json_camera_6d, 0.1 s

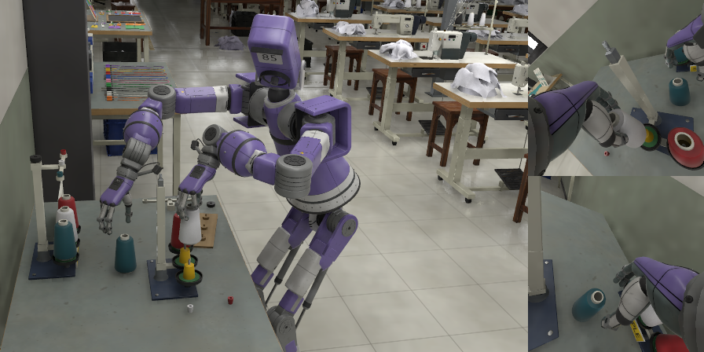R -431 142 1840, -5 93 38, -52 29 -80, 71, tips 15 4 124, 24 90 126, 7 90 125, -10 40 66. L -210 102 1771, -6 93 37, 52 -29 80, 43, tips 15 -16 125, 23 -74 126, 6 -75 125, -10 -43 55. Base. Camera 985, 6 -93 -37
{"right": {"position": [-0.431, 0.142, 1.840], "rotation": [0.852, 0.238, -0.467, -0.521, 0.295, -0.801], "gripper": 0.071, "thumb": [0.015, 0.004, 0.124], "index": [0.024, 0.090, 0.126], "middle": [0.007, 0.090, 0.125], "ring": [-0.010, 0.040, 0.066]}, "left": {"position": [-0.210, 0.102, 1.771], "rotation": [-0.849, -0.244, 0.469, 0.525, -0.289, 0.801], "gripper": 0.043, "thumb": [0.015, -0.016, 0.125], "index": [0.023, -0.074, 0.126], "middle": [0.006, -0.075, 0.125], "ring": [-0.010, -0.043, 0.055]}, "base": [0.000, 0.000, 0.000]}

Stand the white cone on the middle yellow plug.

{"right": {"position": [-0.432, 0.142, 1.840], "rotation": [0.852, 0.238, -0.467, -0.521, 0.295, -0.801], "gripper": 0.071, "thumb": [0.015, 0.004, 0.125], "index": [0.024, 0.090, 0.126], "middle": [0.007, 0.090, 0.125], "ring": [-0.010, 0.041, 0.066]}, "left": {"position": [-0.221, 0.103, 1.778], "rotation": [-0.849, -0.246, 0.467, 0.525, -0.297, 0.798], "gripper": 0.028, "thumb": [0.016, -0.039, 0.120], "index": [0.023, -0.063, 0.123], "middle": [0.006, -0.063, 0.122], "ring": [-0.010, -0.043, 0.055]}, "base": [0.000, 0.000, 0.000]}
